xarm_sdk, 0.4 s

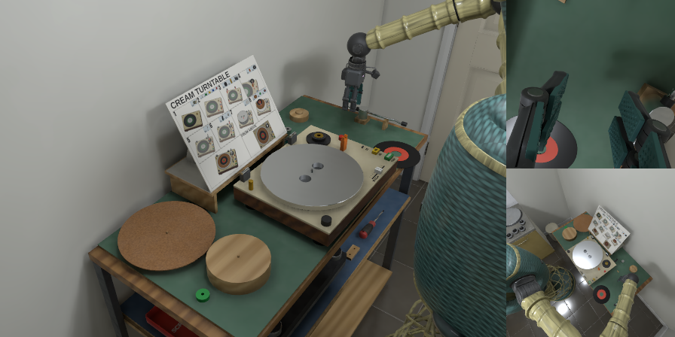R 676 -563 148, 0 1 -100, 18 -98 -1, 54. Base. Camera 0 925 1042, 49 -63 -60, -80 -61 -1
arm.set_servo_cartesian([676.5, -563.3, 147.8, -179.3, -0.1, 10.5])
arm.set_gripper_position(410)
base.move(0.0, 0.0, 0.0)

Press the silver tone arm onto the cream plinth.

arm.set_servo_cartesian([674.1, -665.0, 140.4, -179.5, -0.1, 1.5])
